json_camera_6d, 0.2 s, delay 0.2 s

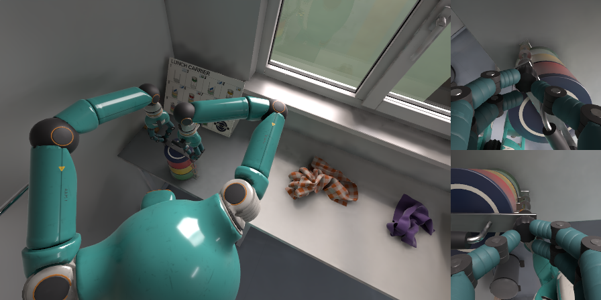R -133 12 899, -3 53 84, 88 41 -23, 9, tips 0 -14 146, 12 12 144, -12 13 147. L -259 -57 938, -3 53 85, 89 -37 26, 9, tips 0 14 145, 12 -14 147, -12 -10 144. Base. Camera 997, 4 -53 -85
{"right": {"position": [-0.133, 0.012, 0.899], "rotation": [0.468, -0.738, 0.486, 0.883, 0.411, -0.226], "gripper": 0.009, "thumb": [0.000, -0.014, 0.146], "index": [0.012, 0.012, 0.144], "middle": [-0.012, 0.013, 0.147]}, "left": {"position": [-0.259, -0.057, 0.938], "rotation": [-0.448, -0.763, 0.466, 0.894, -0.366, 0.260], "gripper": 0.009, "thumb": [0.000, 0.014, 0.145], "index": [0.012, -0.014, 0.147], "middle": [-0.012, -0.010, 0.144]}, "base": [0.000, 0.000, 0.000]}

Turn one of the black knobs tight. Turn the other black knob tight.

{"right": {"position": [-0.132, 0.014, 0.905], "rotation": [0.986, -0.118, 0.114, 0.161, 0.836, -0.524], "gripper": 0.011, "thumb": [0.000, -0.014, 0.146], "index": [0.012, 0.015, 0.148], "middle": [-0.012, 0.013, 0.147]}, "left": {"position": [-0.258, -0.053, 0.944], "rotation": [0.440, -0.752, 0.491, 0.898, 0.382, -0.219], "gripper": 0.013, "thumb": [0.000, 0.015, 0.145], "index": [0.012, -0.013, 0.147], "middle": [-0.012, -0.017, 0.149]}, "base": [0.000, 0.000, 0.000]}
